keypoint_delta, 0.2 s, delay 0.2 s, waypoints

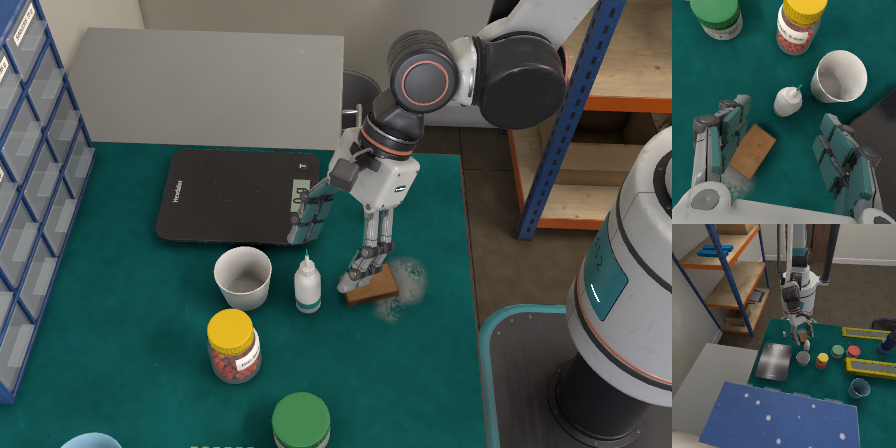R 4 703 497, -37 87 -32, -66 -1 75, 82. Camera 784, 1 79 61, 100 -1 0

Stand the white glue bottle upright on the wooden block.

R485526488477499523520500473
